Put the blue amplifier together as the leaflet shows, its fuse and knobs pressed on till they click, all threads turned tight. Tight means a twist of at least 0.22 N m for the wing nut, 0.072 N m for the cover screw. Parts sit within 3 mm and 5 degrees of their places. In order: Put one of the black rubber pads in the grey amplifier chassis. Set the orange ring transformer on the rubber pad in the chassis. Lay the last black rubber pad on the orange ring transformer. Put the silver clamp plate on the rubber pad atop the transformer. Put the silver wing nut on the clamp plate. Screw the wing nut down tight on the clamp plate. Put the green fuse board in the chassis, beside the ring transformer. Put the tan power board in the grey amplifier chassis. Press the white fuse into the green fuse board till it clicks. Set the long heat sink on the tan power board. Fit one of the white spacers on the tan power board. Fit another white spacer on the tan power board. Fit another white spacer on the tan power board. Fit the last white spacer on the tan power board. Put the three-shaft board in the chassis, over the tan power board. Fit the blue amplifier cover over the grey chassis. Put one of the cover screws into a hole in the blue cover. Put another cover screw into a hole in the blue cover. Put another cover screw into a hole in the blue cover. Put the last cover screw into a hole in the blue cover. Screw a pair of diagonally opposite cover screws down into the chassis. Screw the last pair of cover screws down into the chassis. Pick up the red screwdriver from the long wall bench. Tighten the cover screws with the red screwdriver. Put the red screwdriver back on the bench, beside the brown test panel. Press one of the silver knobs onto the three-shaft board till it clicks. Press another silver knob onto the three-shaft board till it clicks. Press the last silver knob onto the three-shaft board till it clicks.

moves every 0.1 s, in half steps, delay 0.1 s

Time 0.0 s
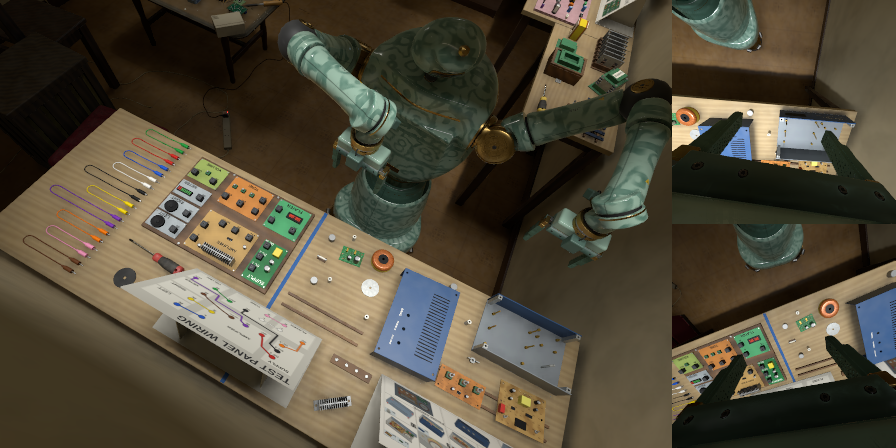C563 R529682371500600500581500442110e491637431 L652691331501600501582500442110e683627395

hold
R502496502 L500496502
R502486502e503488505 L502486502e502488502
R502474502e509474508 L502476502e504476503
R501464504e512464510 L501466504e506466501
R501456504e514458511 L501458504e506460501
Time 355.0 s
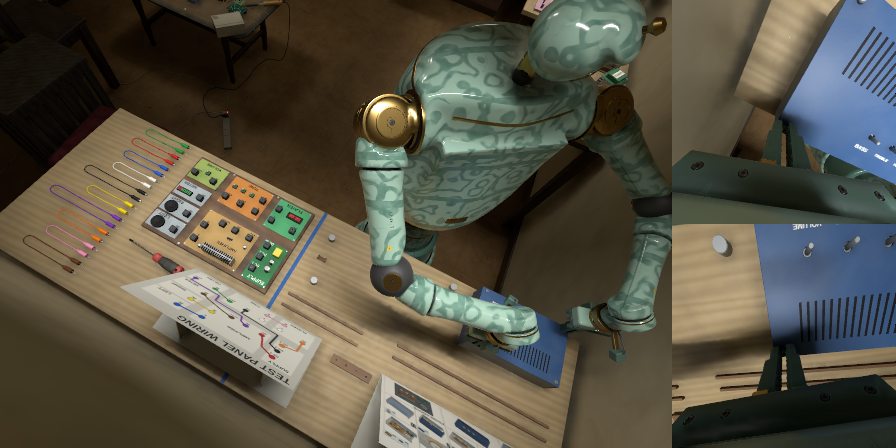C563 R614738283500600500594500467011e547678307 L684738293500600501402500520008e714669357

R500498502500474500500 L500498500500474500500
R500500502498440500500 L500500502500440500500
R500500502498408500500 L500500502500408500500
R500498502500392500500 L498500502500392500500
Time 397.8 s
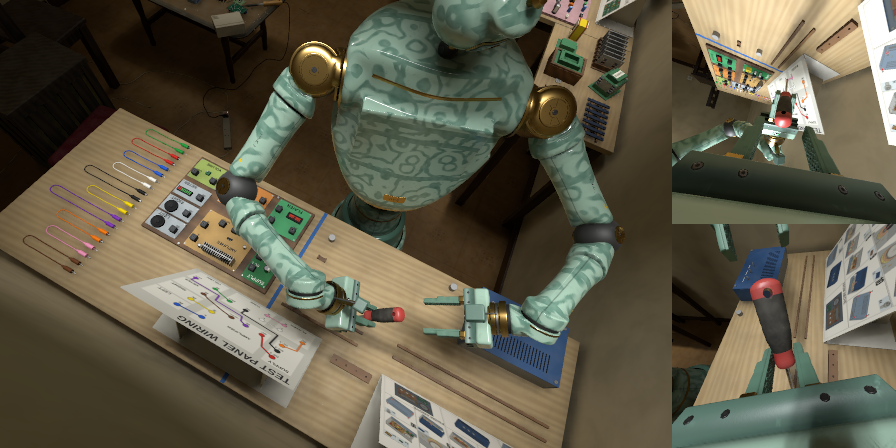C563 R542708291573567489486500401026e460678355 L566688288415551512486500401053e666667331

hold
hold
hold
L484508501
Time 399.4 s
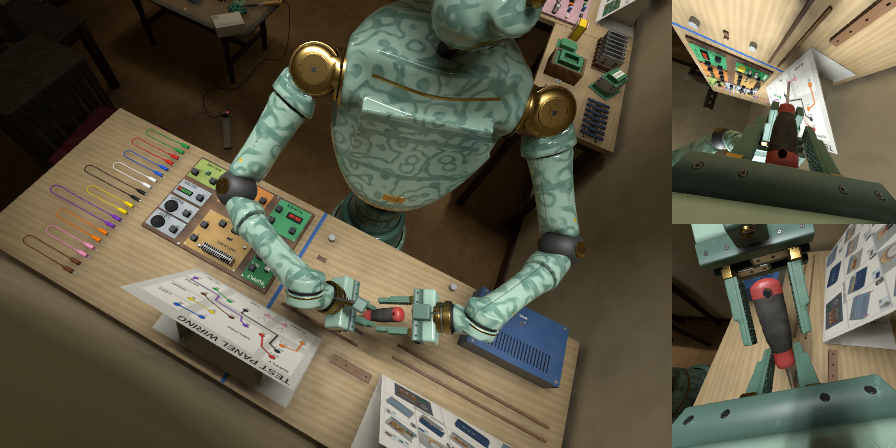C563 R541708291573567489486500401026e460678356 L543701291414550513485500401053e648677327

hold
hold
hold
L502498500500500500460
L502498500500500500460
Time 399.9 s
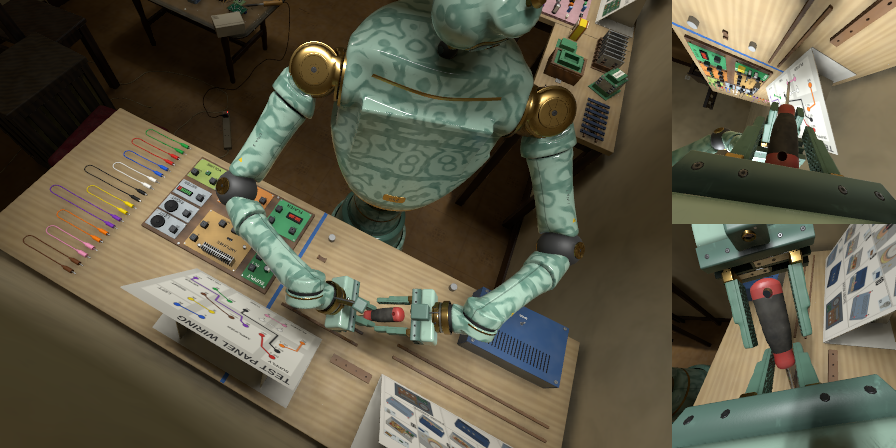C563 R541708291573567489486500401026e460678356 L543701292414550513485500401044e648677327

L500498500500500500460
L500500502500500500490
L500500502500500500490
L500500502500500500490
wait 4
R500498500500500500528
hold
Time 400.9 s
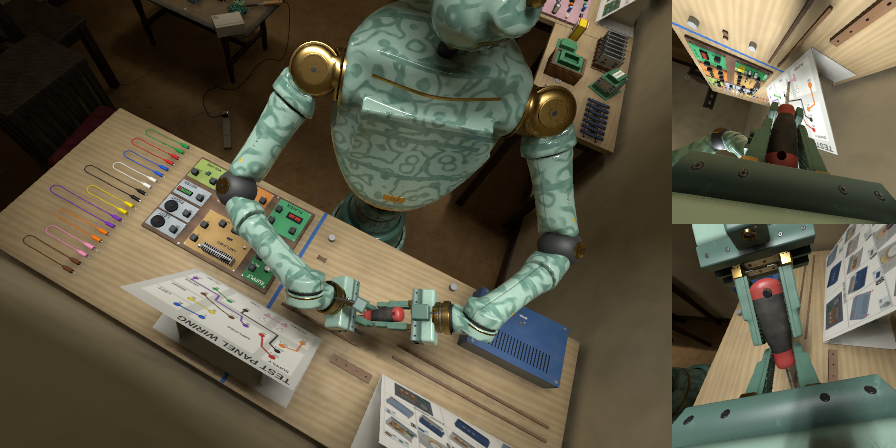C563 R541708291573567489486500401026e460678356 L543701292414550513485500401033e648677327

hold
L500498500
hold
hold
R495494503
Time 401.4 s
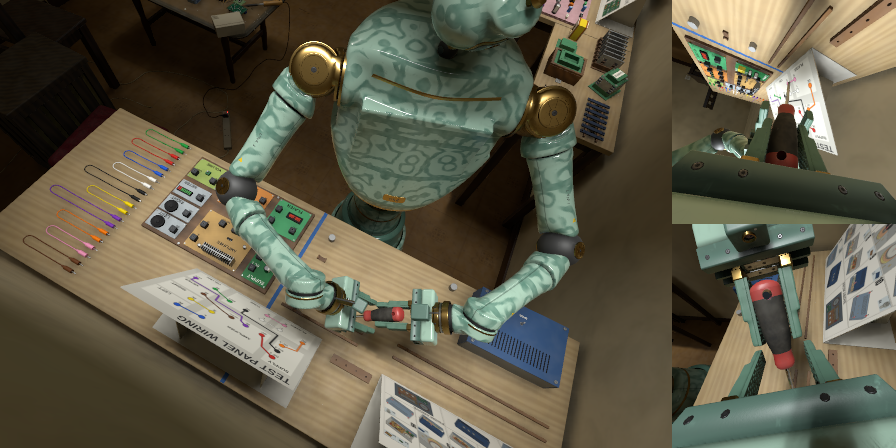C563 R541708291573567489486500401054e460678355 L543702292414550513485501401033e648677327

R485486504
R471474505
R458460507
R451470514499492504500 L504486499499494496500
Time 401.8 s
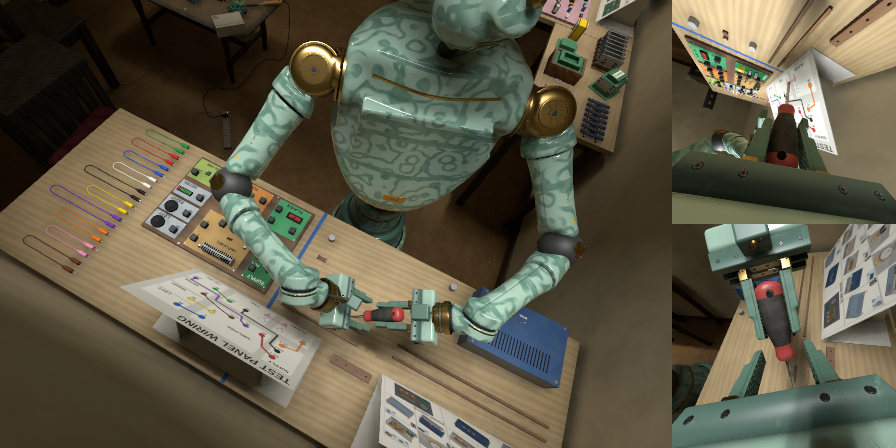C563 R535703292573567489485500401054e455675357 L543701292414550513485500401033e648677327

R450496522500476512500 L513466496498482489500
R446518529501462520500 L536456492499468484500
R439528534500454524500 L567458489502458478500
R433532537498450526500 L589470487504454474500
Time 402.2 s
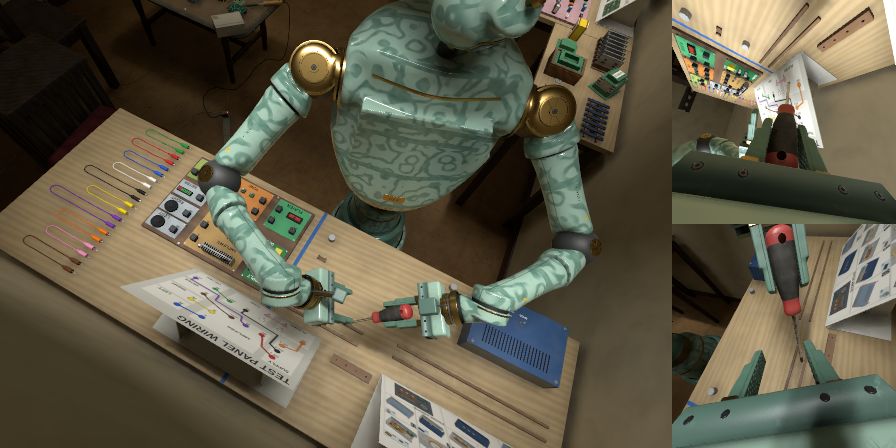C563 R523705298565576506509499400054e451669356 L551694289420560494507500400033e658669327

R428532538495448528500 L602486487505452472500
R429532537493448527500 L606496488507450473500
R427532534489448527500 L608500488511450473500
R426532532487448526500e488494510 L610500488515450474500
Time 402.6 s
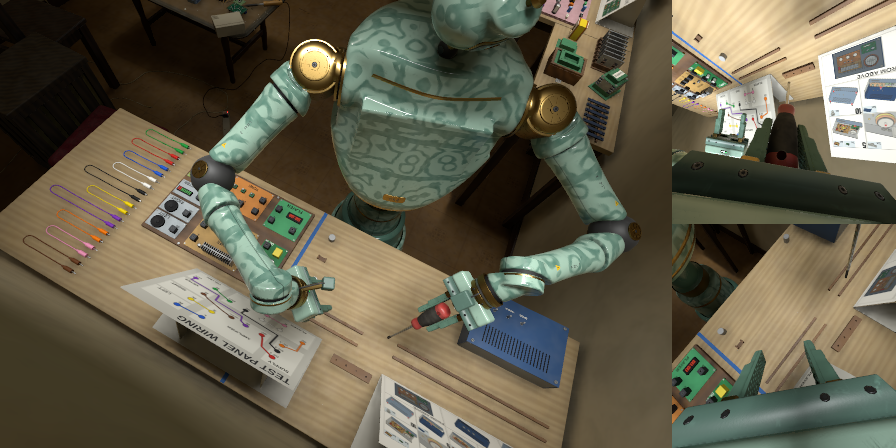C563 R508712305544587521545499411054e448665356 L573692287440575471543500410033e672659331

R428532532486448524500e487500516 L610500488517448474500
R428532532484448524500e482502523 L609500490519448475500
R426530530480450521500 L609500492520450477500
R427530526479450519500 L607504494521450481500
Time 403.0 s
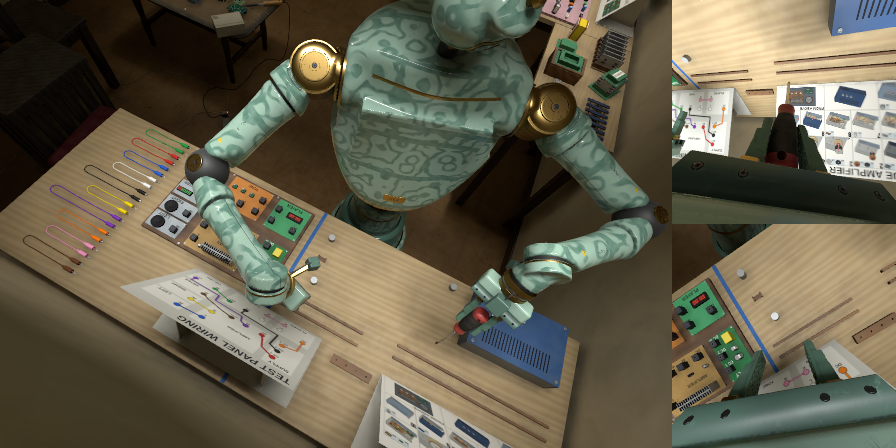C563 R492718312520595522575499434054e444665361 L596692284467587464573500432033e680650335

R429530526479450517500 L600510495523452484500
R433528525477450514500 L582522498521460485500
R433528525476450512500 L553532499518468489500
R437526522476454510500 L528530501511480494500
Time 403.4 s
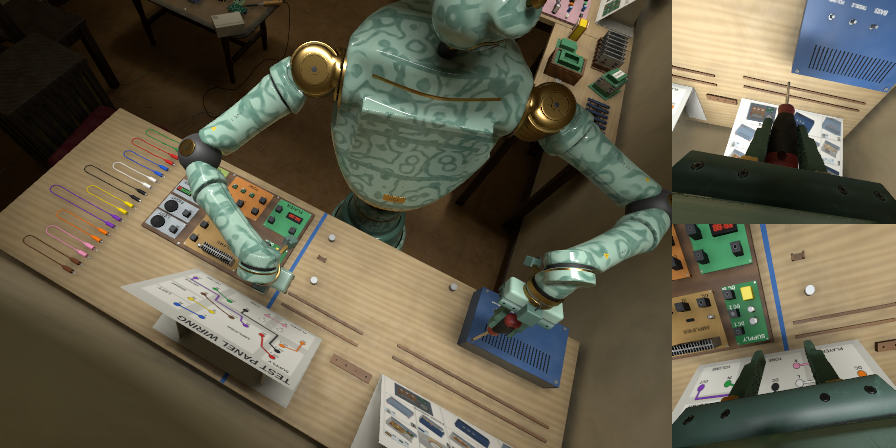C563 R478724317504599510594500467054e438666373 L613696283486594470590500457033e683647338

R450520518481464507500 L510514502505492497500
R468512511487476504500
R485504506
hold
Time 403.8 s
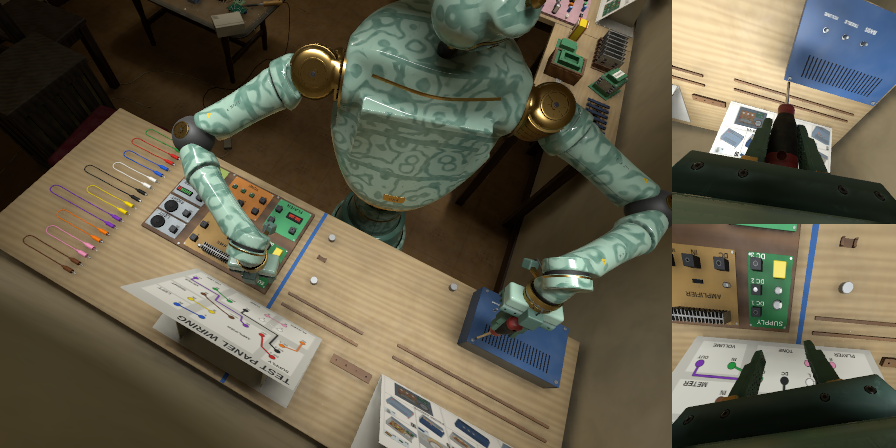C563 R470727320500600500599500485054e434665381 L615698283488595471592499460033e682647338

R502500500500500500500
L500500502
L502508500
L502522498502498500500
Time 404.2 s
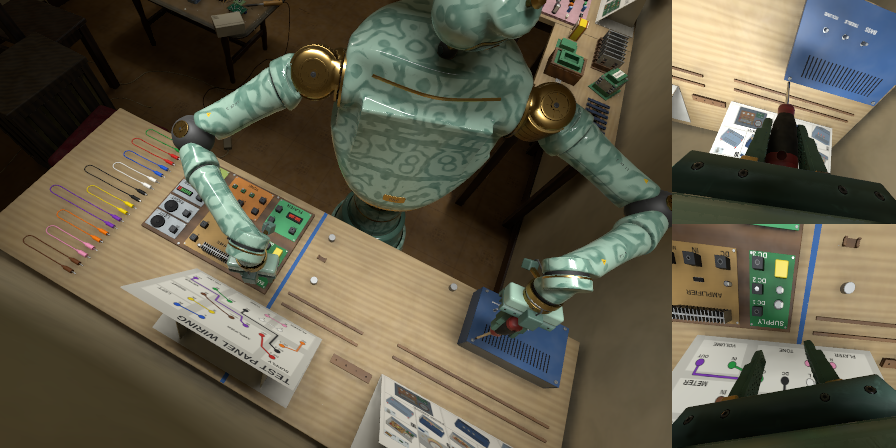C563 R470727320500600500599500486054e434665381 L615699283488595471592499460033e682647338

L503526496504498501500
L500518498
L500510500
L500508502
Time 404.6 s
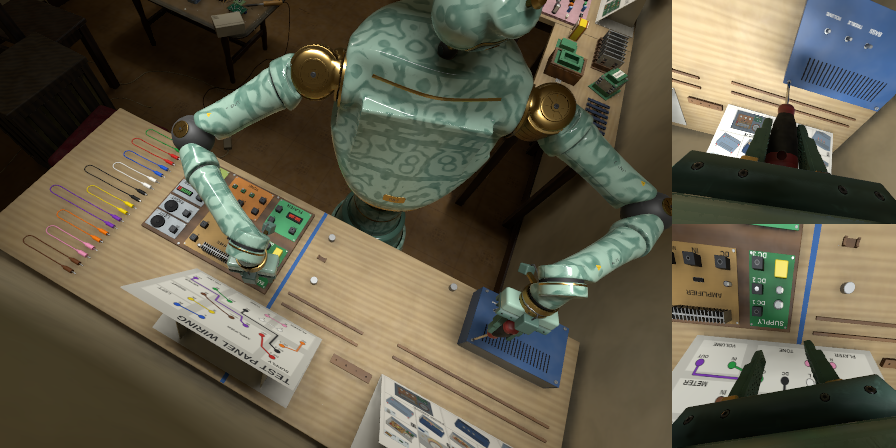C563 R470727320500600500599500485054e434665381 L615703283489595472592500461033e682649338

L500508502
L500510502
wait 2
L500508502502516500500
L498508502502532500500
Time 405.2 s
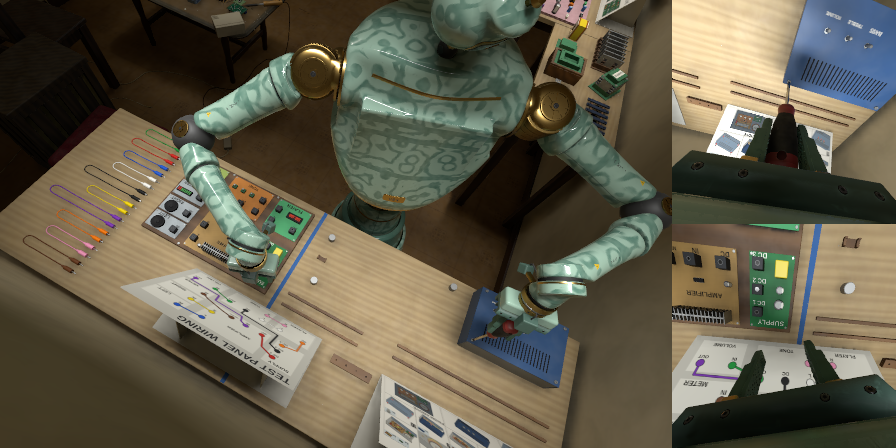C563 R470727320500600500599500485054e434665381 L615703283488595472592499460033e682649338

L498506502502538500500
L500506502502538500500
L500506502502538500500
L499506504500538500500
